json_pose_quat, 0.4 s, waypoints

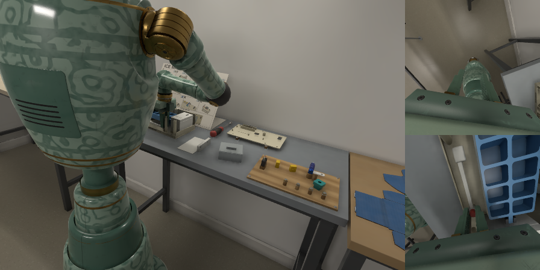R 382 -78 900, 0 -1 -100, 94 -34 0, 14. L 253 387 1024, 0 0 -100, 61 -79 0, 38. Base. Camera -573 -494 1332, 88 21 -42, 26 -96 7
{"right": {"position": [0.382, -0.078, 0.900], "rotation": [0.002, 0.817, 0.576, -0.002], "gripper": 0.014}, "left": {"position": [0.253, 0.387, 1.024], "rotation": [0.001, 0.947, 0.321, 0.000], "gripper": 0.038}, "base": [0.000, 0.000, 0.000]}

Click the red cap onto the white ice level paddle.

{"right": {"position": [0.379, -0.079, 0.903], "rotation": [0.002, 0.817, 0.576, -0.003], "gripper": 0.000}, "left": {"position": [0.254, 0.387, 1.023]}}
